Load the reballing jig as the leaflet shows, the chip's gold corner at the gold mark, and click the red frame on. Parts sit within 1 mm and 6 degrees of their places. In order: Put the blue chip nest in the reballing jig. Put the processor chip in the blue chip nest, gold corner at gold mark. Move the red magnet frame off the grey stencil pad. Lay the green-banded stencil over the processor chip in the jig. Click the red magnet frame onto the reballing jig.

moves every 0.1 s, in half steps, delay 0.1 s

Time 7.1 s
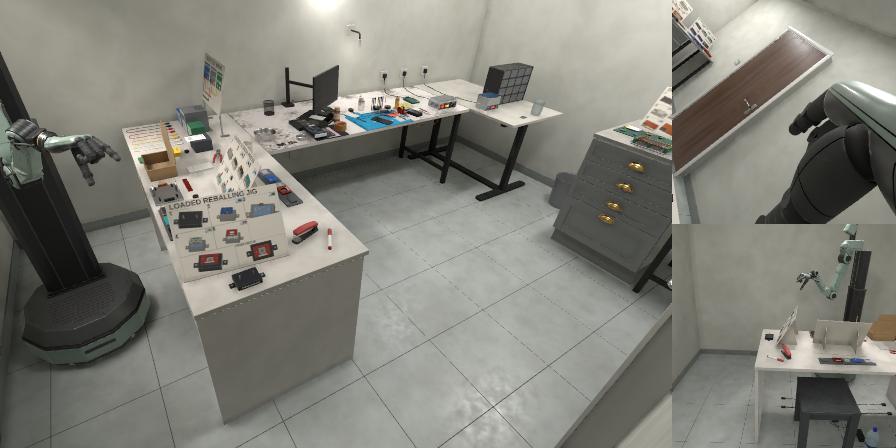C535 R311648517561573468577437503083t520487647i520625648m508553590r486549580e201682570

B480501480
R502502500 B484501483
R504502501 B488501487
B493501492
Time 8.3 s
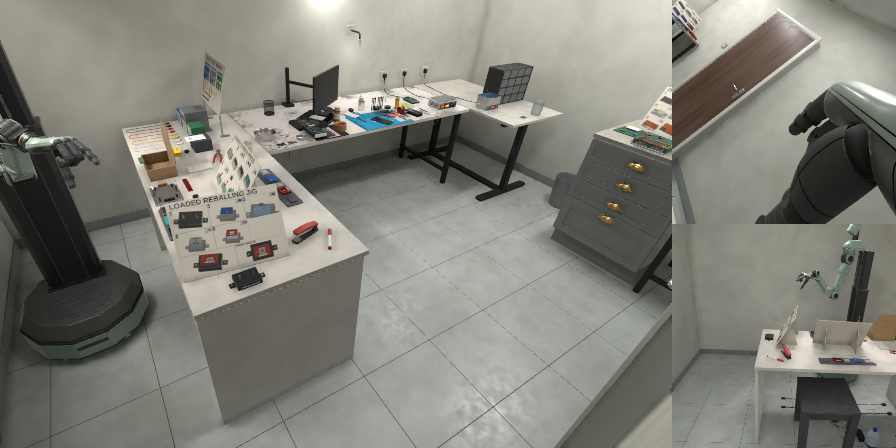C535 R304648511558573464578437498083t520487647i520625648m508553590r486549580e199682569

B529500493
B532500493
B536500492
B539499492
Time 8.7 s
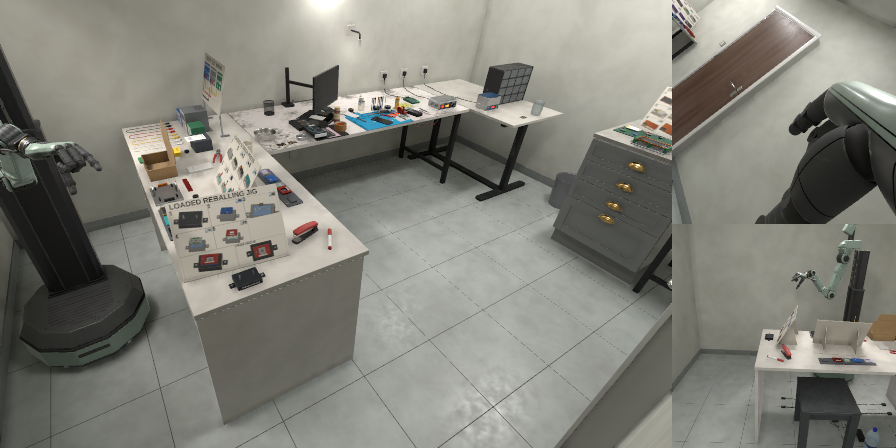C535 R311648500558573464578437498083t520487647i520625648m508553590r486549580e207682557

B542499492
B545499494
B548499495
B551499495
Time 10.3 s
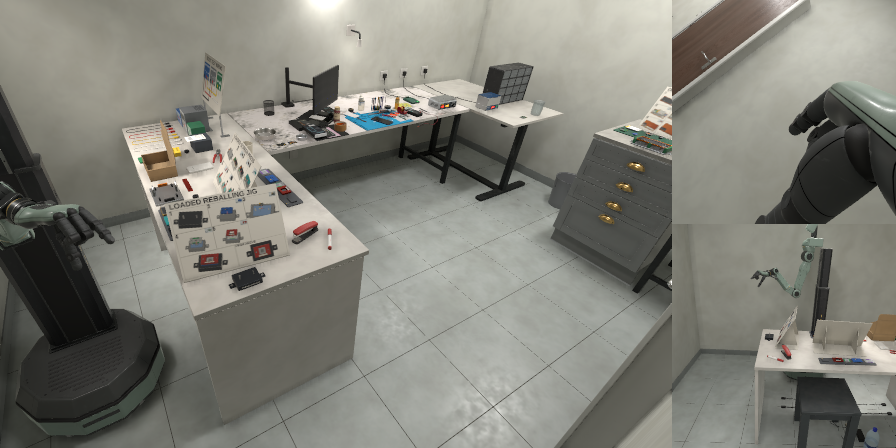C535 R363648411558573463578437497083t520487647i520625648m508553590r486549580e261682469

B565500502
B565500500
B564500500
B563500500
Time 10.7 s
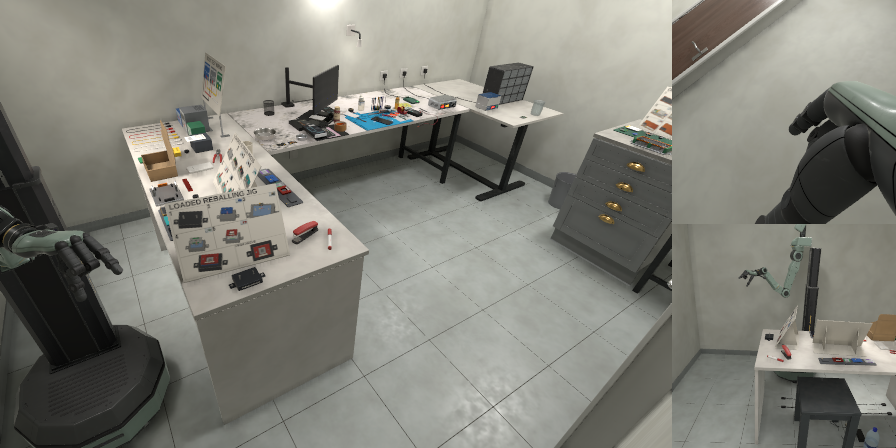C535 R381648384558573463578437497083t520487647i520625648m508553590r486549580e276682445

B562500500
B560500500
B558500500
B556500500
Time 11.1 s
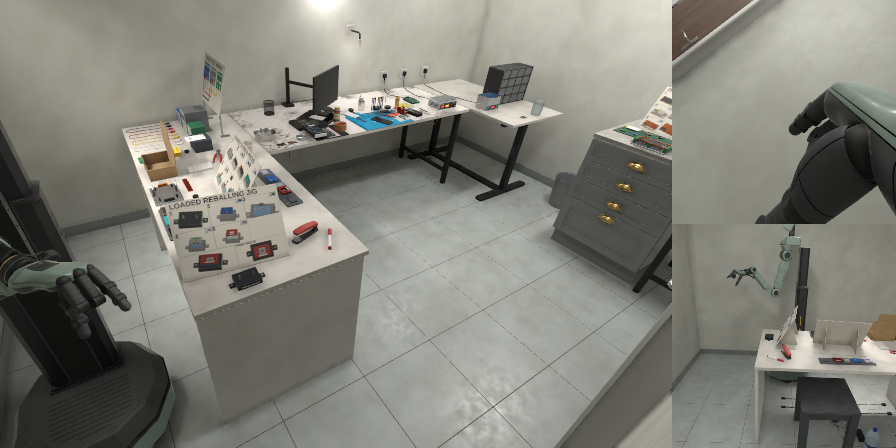C535 R393648363558573463578437497083t520487647i520625648m508553590r486549580e290682421

B554500500
B552500500
B550500500
B547500500
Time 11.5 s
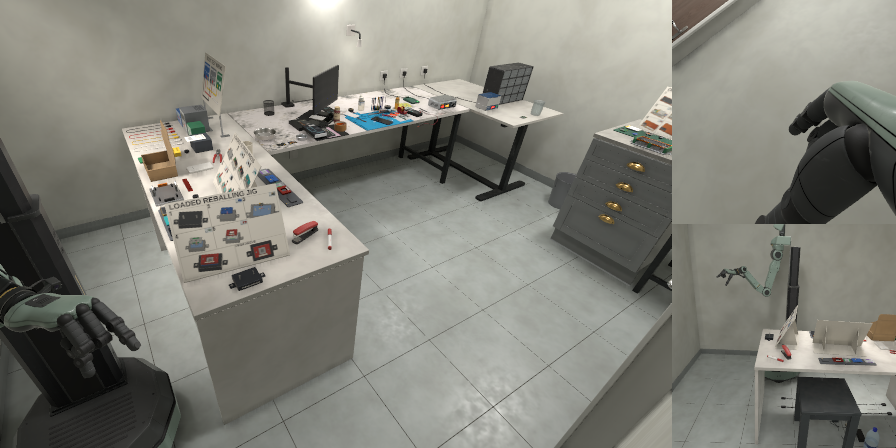C535 R406648343558573463578437497083t520487647i520625648m508553590r486549580e303682401

B544500500
B541500500
B537500499
B534500499
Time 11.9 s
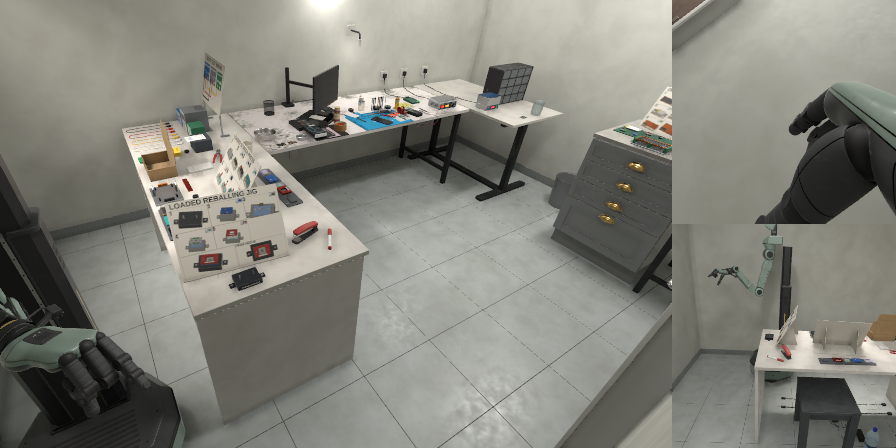C535 R416648326558573463578437497083t520487647i520625648m508553590r486549580e313682386

B530500500
B527500500
B523500500
B519500500
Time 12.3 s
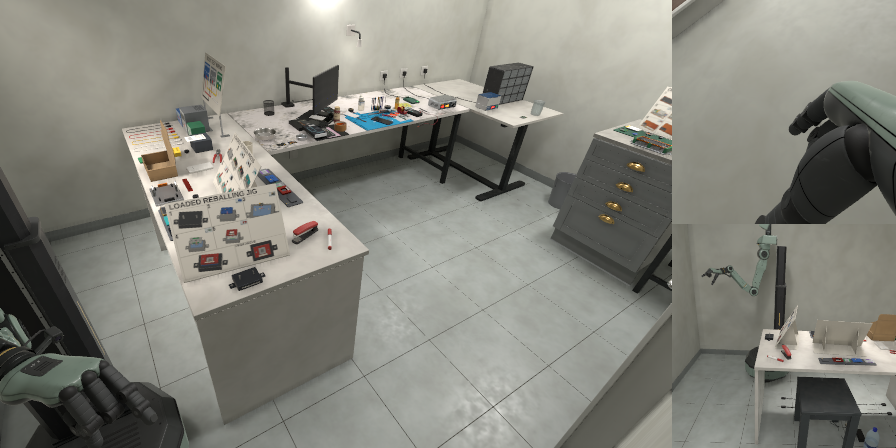C535 R423648315558573463578437497083t520487647i520625648m508553590r486549580e319682375

B515500500
B512500500
B508500500
hold
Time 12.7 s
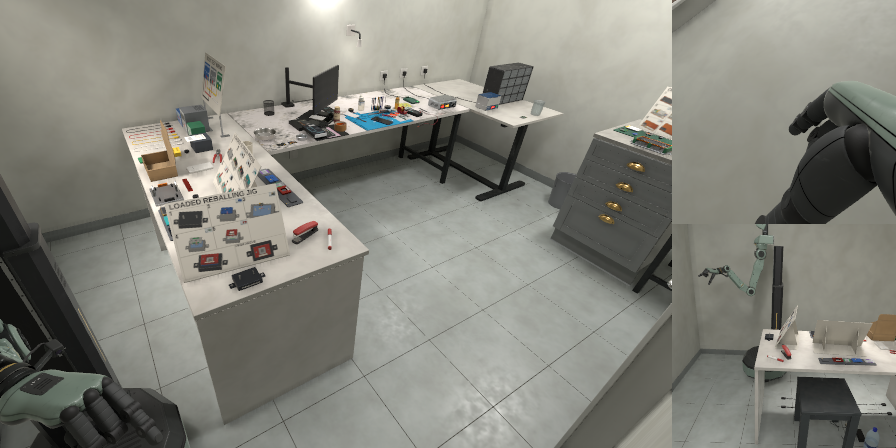C535 R426648310558573463578437497083t520487647i520625648m508553590r486549580e322682370

B502500501
B505500504
B508500509
B512500515
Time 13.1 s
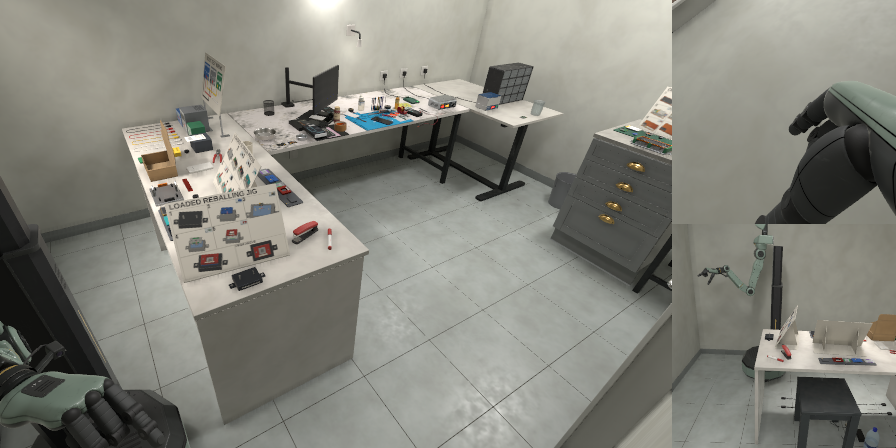C535 R428647310558573463577437498083t520487647i520625648m508553590r486549580e324682369

B517500520
B521500525
R502500500 B525500530
B528500534
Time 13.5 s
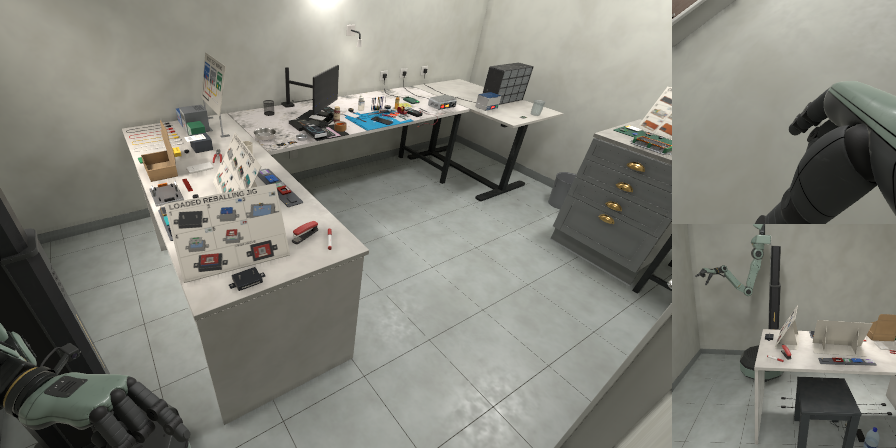C535 R438648312560573467578437503083t520487647i520625648m508553590r486549580e331682364

B531501538
B535501543
B539501545
R502502500 B542502549
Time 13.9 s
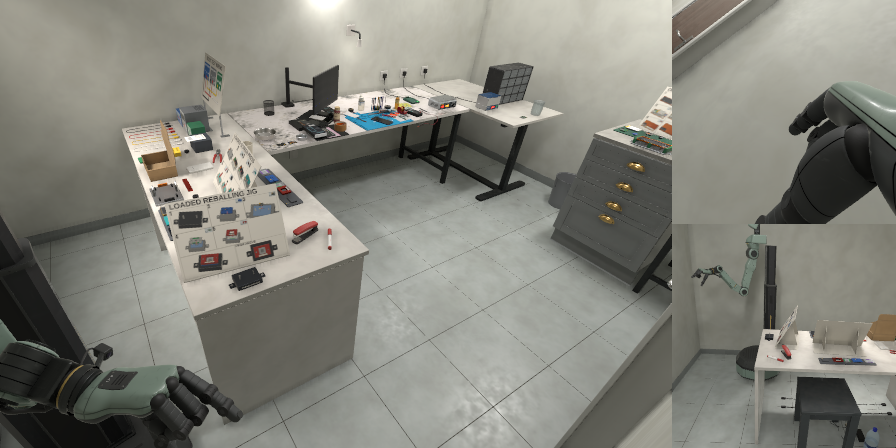C535 R457647318564573475577437512083t520487647i520625648m508553590r486549580e345682356

B544502554
B547502555
B550503558
B552503561
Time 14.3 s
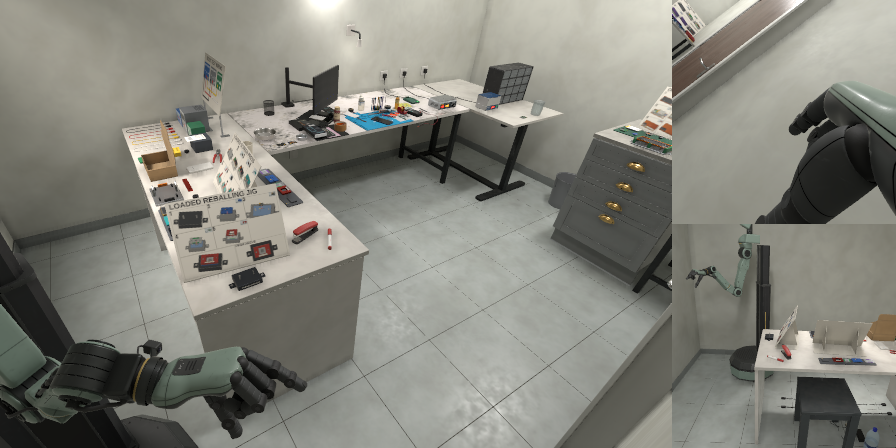C535 R481648330567573486574437524083t520487647i520625648m508553590r486549580e365682349

B553503562
R502500502 B555503564
B557504566
B558504567
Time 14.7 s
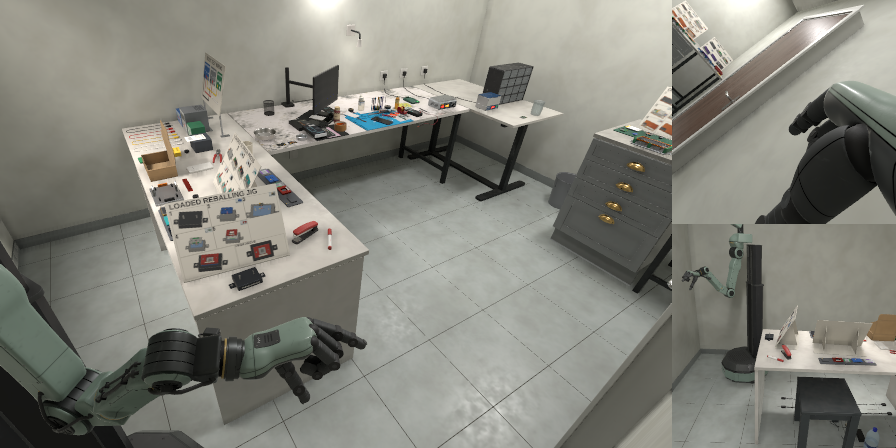C535 R507648350569573499567437538083t520487647i520625648m508553590r486549580e390682345

B558504567
B559504568
B560504568
B560504568
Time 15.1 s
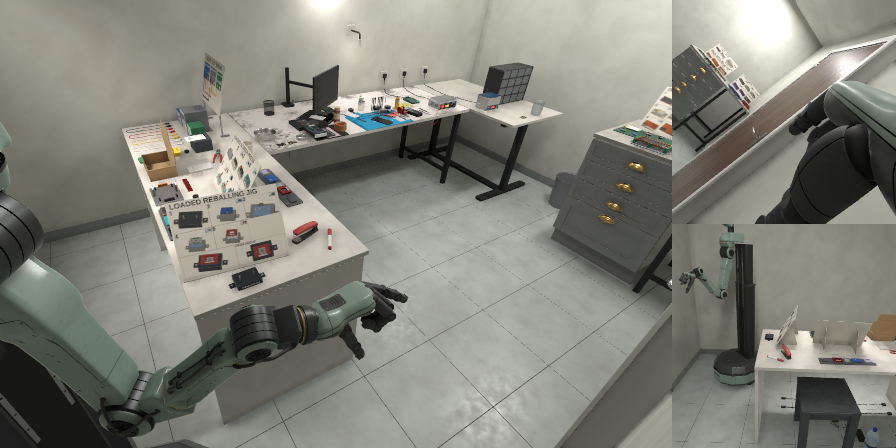C535 R530648376567573514558437552083t520487647i520625648m508553590r486549580e417682347

B559504568
B559504567
B558504566
B557504565
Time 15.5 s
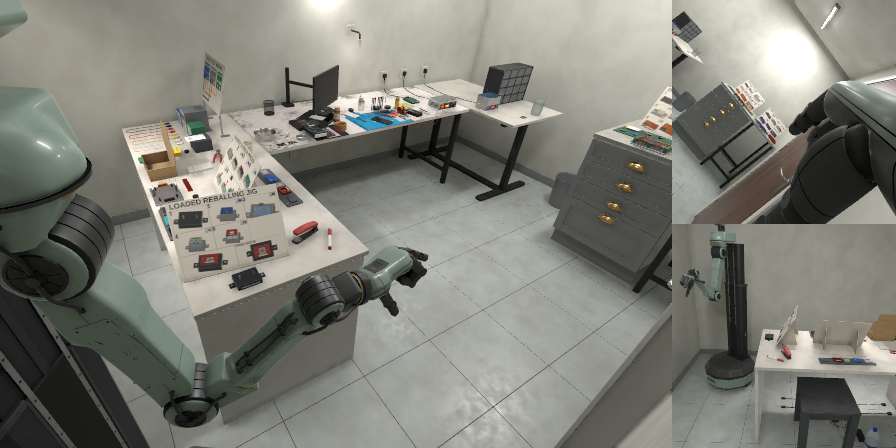C535 R547648407563573528545437563083t520487647i520625648m508553590r486549580e442682354

B555504563
B554504561
B552504558
B550504555
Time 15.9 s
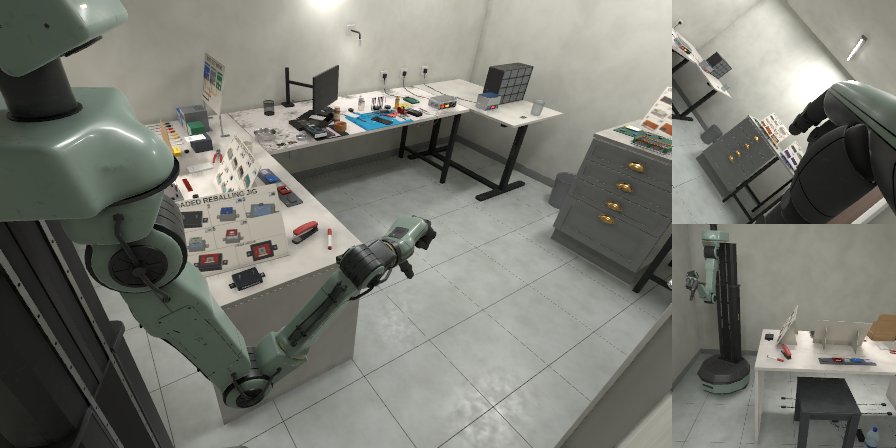C535 R557648438556573540532437571083t520487647i520625648m508553590r486549580e464682365

B547503552
B544503549
B541503547
B538503543
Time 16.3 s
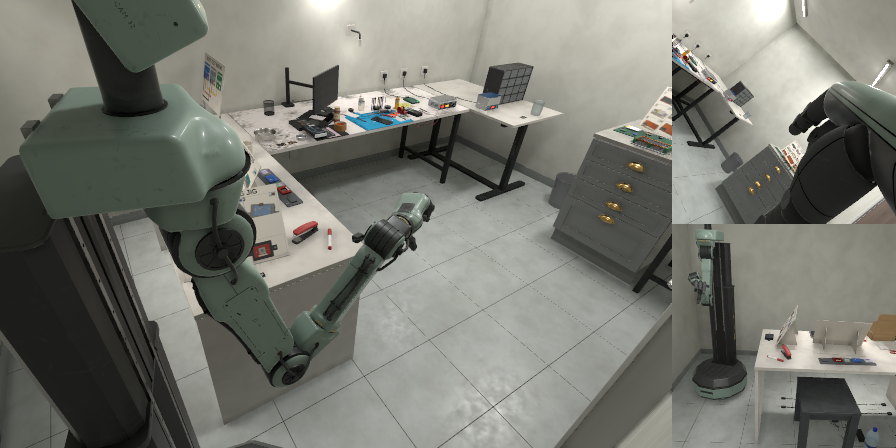C535 R560648466548573549519437575083t520487647i520625648m508553590r486549580e481682377

B536502538
R500500498 B532502534
B528502530
R498498498 B525502525
